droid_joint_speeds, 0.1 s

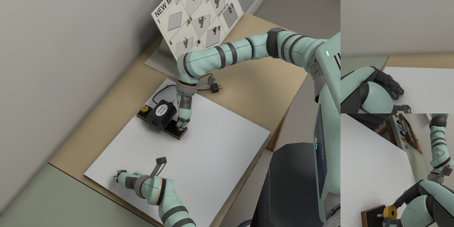R joints 26 54 -22 104 107 -81 -48, 451 -240 68, 25 1 -97, -6 100 0, 11, tips 14 22 104, 14 53 105, 5 38 53. L joints 58 20 -63 71 32 -41 105, 586 -68 32, 6 -62 -78, -100 -8 -2, 20, tips 12 -23 104, 17 -55 105, 3 -56 105. Torso joints 224. Base. Camera 392 618 1336, 6 -58 -82, -99 -10 0

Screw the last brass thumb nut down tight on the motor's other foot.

[0.00, 0.00, 0.00, 0.00, 0.00, 0.00, 0.00, 1.00, 0.000, 0.000, 0.000, 0.000, 0.000, 0.000, 0.000, 0.000, 0.000, 0.00, 0.00, 0.00, 0.00, 0.00, 0.00, 0.00, 0.64, 0.000, 0.000, 0.000, 0.000, 0.000, 0.000, 0.000, 0.000, 0.000, 0.000, 0.000, 0.000, 0.00]
